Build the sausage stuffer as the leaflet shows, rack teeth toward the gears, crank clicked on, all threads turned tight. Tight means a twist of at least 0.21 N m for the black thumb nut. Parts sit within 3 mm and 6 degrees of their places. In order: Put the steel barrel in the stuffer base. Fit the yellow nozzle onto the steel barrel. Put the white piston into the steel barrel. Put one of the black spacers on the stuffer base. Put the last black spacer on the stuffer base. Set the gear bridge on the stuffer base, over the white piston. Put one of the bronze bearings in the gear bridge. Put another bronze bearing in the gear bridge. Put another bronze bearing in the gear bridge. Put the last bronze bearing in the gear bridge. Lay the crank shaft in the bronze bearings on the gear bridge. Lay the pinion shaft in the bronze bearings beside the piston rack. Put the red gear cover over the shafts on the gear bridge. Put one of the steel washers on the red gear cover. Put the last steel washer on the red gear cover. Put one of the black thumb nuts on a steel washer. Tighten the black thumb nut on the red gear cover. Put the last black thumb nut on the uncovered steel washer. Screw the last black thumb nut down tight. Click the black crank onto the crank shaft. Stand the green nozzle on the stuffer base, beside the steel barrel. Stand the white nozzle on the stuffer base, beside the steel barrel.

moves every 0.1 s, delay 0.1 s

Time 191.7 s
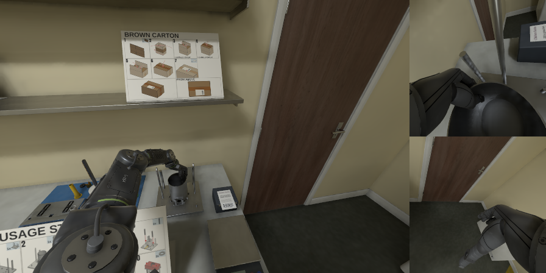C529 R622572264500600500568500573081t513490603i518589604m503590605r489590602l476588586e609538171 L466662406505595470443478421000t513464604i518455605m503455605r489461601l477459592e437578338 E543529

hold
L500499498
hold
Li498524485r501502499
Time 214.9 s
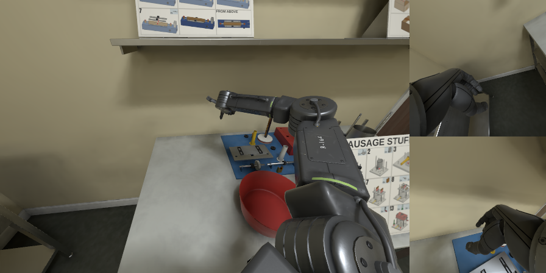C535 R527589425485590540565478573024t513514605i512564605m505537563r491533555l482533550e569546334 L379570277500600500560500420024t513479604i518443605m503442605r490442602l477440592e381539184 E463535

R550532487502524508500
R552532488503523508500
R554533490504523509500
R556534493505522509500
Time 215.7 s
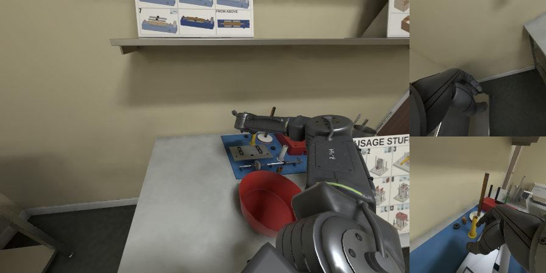C535 R560611421491583555595491530024t513514605i512564605m505537563r491533555l482533550e581556328 L379570277500600500560500420024t513479604i518443605m503442605r490442602l477440592e381539184 E463535

R546533510513514509500e499519500
R537527509512511508500e497517501
R523517506508507505500
hold
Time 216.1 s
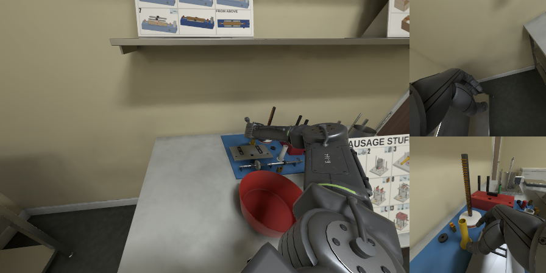C535 R576622425493574567599498513024t513514605i512564605m505537563r491533555l482533550e581562328 L379570277500600500560500420024t513479604i518443605m503442605r490442602l477440592e381539184 E463535

R504502500502501501500
hold
hold
hold
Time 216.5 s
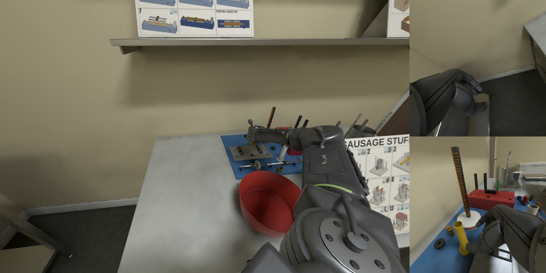C535 R579625426493571570600500510024t513514605i512564605m505537563r491533555l482533550e581563328 L379570278500600500560500420024t513479604i518443605m503442605r490442602l477440592e381539184 E463535

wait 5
R499504505
R498510511
R497516517500501500500
R497518520
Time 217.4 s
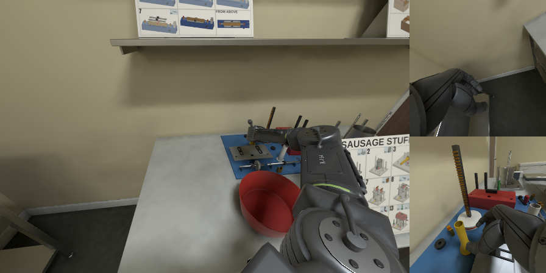C535 R579626427493571570599500510024t513514605i512564605m505537563r491533555l482533550e579564330 L379570278500600500560500420024t513479604i518443605m503442605r490442602l477440592e381539184 E463535

R497517518
R498513514
R499508507
hold
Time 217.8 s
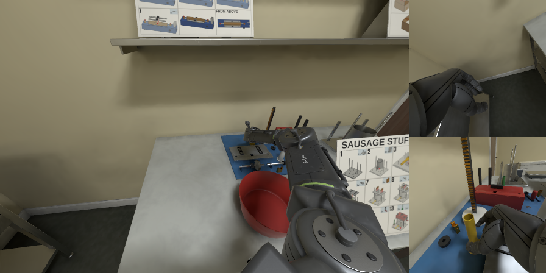C535 R578632433493571570600500509024t513514605i512564605m505537563r491533555l482533550e570569334 L379570277500600500560500420024t513479604i518443605m503442605r490442602l477440592e381539184 E463535

hold
hold
hold
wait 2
R499498499
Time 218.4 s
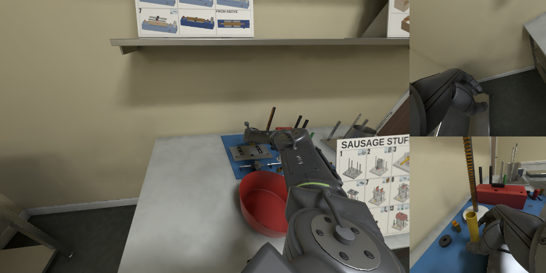C535 R578633435494571570600500509024t513514605i512564605m505537563r491533555l482533550e568570335 L379570277500600500560500420024t513479604i518443605m503442605r490442602l477440592e381539184 E463535

hold
hold
Rt500506500i500495500
hold
Rt500506500i500495500
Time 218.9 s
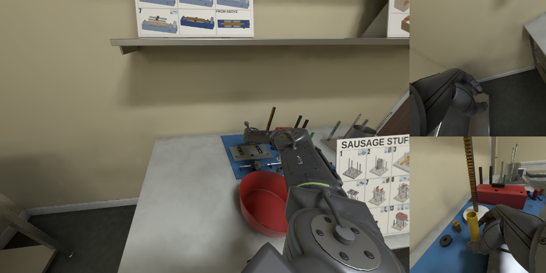C535 R578633435494571570600500509020t513516605i513562605m505537563r491533555l482533550e568570335 L379570277500600500560500420024t513479604i518443605m503442605r490442602l477440592e381539184 E463535

Rt500505500i500495500
Rt500505500i500495500
Rt500505500i500495500
Rt500505500i500495500
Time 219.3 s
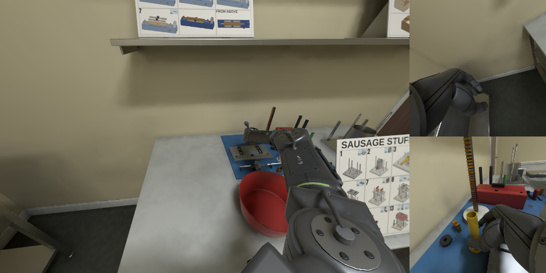C535 R578633435494571570600500509011t513523605i513556605m505537563r491533555l482533550e568570335 L379570277500600500560500420024t513479604i518443605m503442605r490442602l477440592e381539184 E463535

Rt500505500i500495500
Rt500502499i500497499
Rt500507498i501493498m500500499r500501499l501500499
Rt501511496i502489496m500500497r500500498l501500498
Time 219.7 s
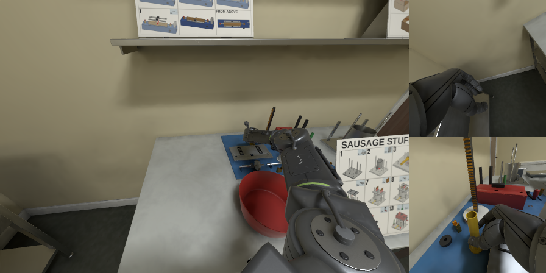C535 R578633435494571570600500509008t513524605i513554606m505537563r491533555l482533550e568570335 L379570277500600500560500420024t513479604i518443605m503442605r490442602l477440592e381539184 E463535

Rt501513496i502488496r500500497
Rt501513496i502488496m500500497l501500498
Rm500500497r500500498l501500498
Rr500500498
Rm500500497r500500498l500500498
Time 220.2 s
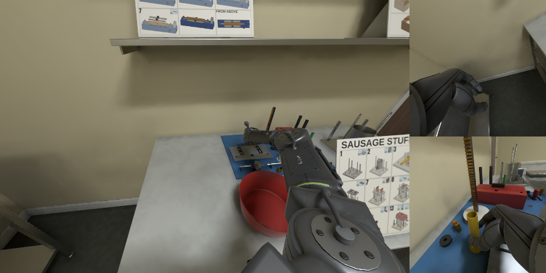C535 R578633435494571570600500509007t513526604i513553605m505537558r492533552l483533547e568570335 L379570277500600500560500420024t513479604i518443605m503442605r490442602l477440592e381539184 E463535

hold
Rm500500497r500500498l500500498
R500497498
R500490498
R500482498m500501498r500501498l500501499
R500476498
